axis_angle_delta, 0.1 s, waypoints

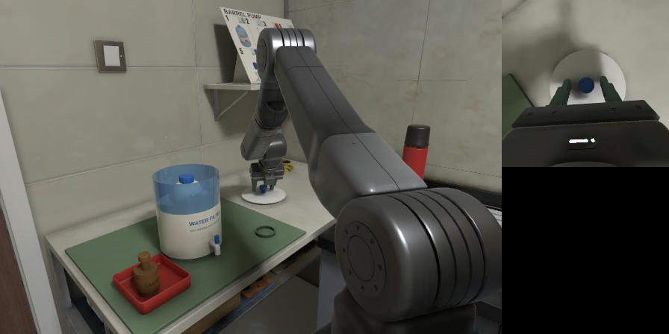R 759 -337 37, 52 -22 -82, -40 -92 0, 56. Camera -67 288 439, 78 -54 -30, -57 -82 -1

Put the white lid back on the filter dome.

position: 0.0 0.0 0.1; rotation: 0.31 0.80 -0.51 0.2
